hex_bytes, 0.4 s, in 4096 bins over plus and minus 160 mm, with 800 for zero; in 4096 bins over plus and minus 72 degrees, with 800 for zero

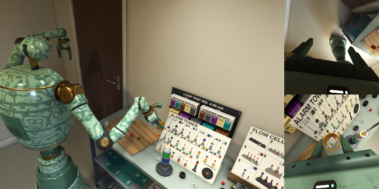R 151 669 879, 66 75 8, 13 0 -99, 49. L -650 436 1467, 0 100 0, 92 0 -40, 110. Base. Camera 943, 2 46 89, 100 -4 0

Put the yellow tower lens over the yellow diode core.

A50B816617227FF8FE95F800800800800800800000800800800
